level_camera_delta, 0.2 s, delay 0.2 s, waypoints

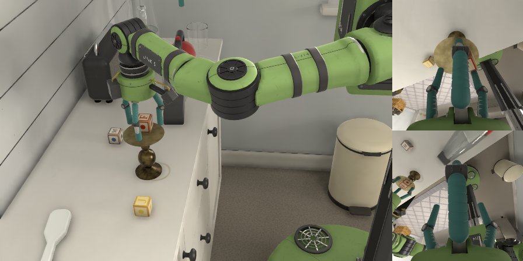R -47 396 1157, 0 100 0, 14 0 99, 102. L -153 600 870, 0 100 0, 13 0 99, 72. Camera 738, -3 58 81, 100 5 0

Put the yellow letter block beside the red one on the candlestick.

R500500500500500500501 L499480446500501500500
